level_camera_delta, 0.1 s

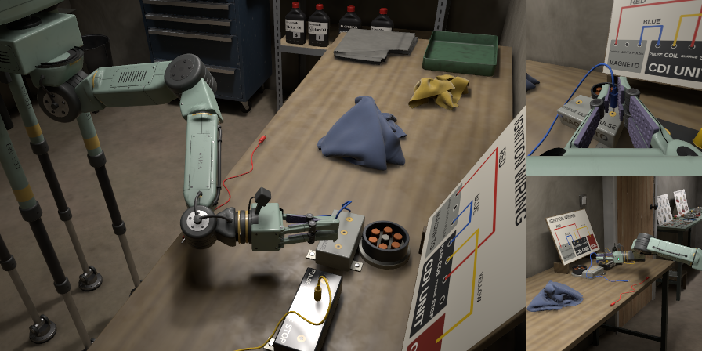R 95 612 686, 100 5 3, 3 -2 -100, 11. Base. Camera 712, -3 58 81, 100 5 0

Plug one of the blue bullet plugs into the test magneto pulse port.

R508507502500500501489
